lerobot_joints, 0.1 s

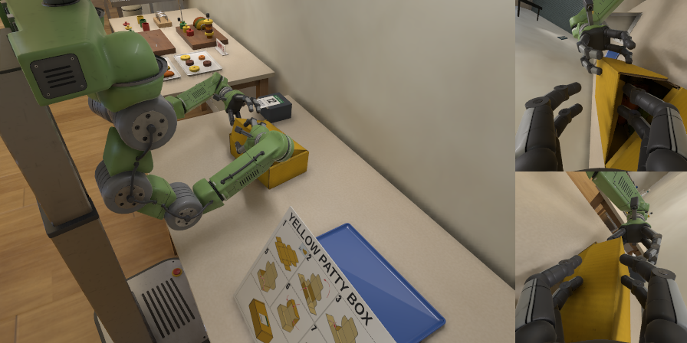R joints 3 -26 54 83 100 -113 6, 459 4 944, 18 89 -43, 66 22 72, 54, tips 18 -35 146, 18 35 147, -18 38 147, -18 -37 147. L joints 17 7 40 46 137 -140 -8, 524 84 952, -4 -99 -14, -45 14 -88, 60, tips 18 39 147, 18 -37 147, -18 -37 147, -18 33 146. Torso joints 674. Base. Camera -74 -823 1618, 44 63 -65, 82 -57 0
{"right_j1.pos": 3.5, "right_j2.pos": -25.9, "right_j3.pos": 53.9, "right_j4.pos": 83.0, "right_j5.pos": 100.4, "right_j6.pos": -112.8, "right_j7.pos": 6.3, "right_grip.pos": 43, "right_thumb_x.pos": 18.2, "right_thumb_y.pos": -35.2, "right_thumb_z.pos": 146.4, "right_index_x.pos": 18.4, "right_index_y.pos": 34.8, "right_index_z.pos": 146.6, "right_middle_x.pos": -18.4, "right_middle_y.pos": 38.1, "right_middle_z.pos": 146.7, "right_ring_x.pos": -18.4, "right_ring_y.pos": -37.4, "right_ring_z.pos": 146.7, "left_j1.pos": 16.6, "left_j2.pos": 6.7, "left_j3.pos": 40.5, "left_j4.pos": 46.0, "left_j5.pos": 137.1, "left_j6.pos": -140.3, "left_j7.pos": -7.9, "left_grip.pos": 47, "left_thumb_x.pos": 18.3, "left_thumb_y.pos": 38.6, "left_thumb_z.pos": 146.8, "left_index_x.pos": 18.4, "left_index_y.pos": -37.0, "left_index_z.pos": 146.8, "left_middle_x.pos": -18.4, "left_middle_y.pos": -37.2, "left_middle_z.pos": 146.5, "left_ring_x.pos": -18.4, "left_ring_y.pos": 33.3, "left_ring_z.pos": 145.6, "t1.pos": 673.7, "forward.pos": 0.0, "left.pos": 0.0, "turn_left.pos": 0.0}

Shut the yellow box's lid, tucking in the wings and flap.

{"right_j1.pos": 3.3, "right_j2.pos": -25.2, "right_j3.pos": 55.2, "right_j4.pos": 82.2, "right_j5.pos": 100.8, "right_j6.pos": -114.4, "right_j7.pos": 9.2, "right_grip.pos": 43, "right_thumb_x.pos": 18.2, "right_thumb_y.pos": -35.3, "right_thumb_z.pos": 146.4, "right_index_x.pos": 18.4, "right_index_y.pos": 34.9, "right_index_z.pos": 146.6, "right_middle_x.pos": -18.4, "right_middle_y.pos": 32.0, "right_middle_z.pos": 146.6, "right_ring_x.pos": -18.4, "right_ring_y.pos": -29.7, "right_ring_z.pos": 145.8, "left_j1.pos": 16.7, "left_j2.pos": 6.9, "left_j3.pos": 39.8, "left_j4.pos": 45.3, "left_j5.pos": 136.9, "left_j6.pos": -140.4, "left_j7.pos": -8.2, "left_grip.pos": 47, "left_thumb_x.pos": 18.7, "left_thumb_y.pos": 39.0, "left_thumb_z.pos": 146.8, "left_index_x.pos": 18.4, "left_index_y.pos": -37.0, "left_index_z.pos": 147.0, "left_middle_x.pos": -18.4, "left_middle_y.pos": -37.6, "left_middle_z.pos": 146.1, "left_ring_x.pos": -18.4, "left_ring_y.pos": 54.7, "left_ring_z.pos": 144.7, "t1.pos": 673.0, "forward.pos": 0.0, "left.pos": 0.2, "turn_left.pos": 0.0}
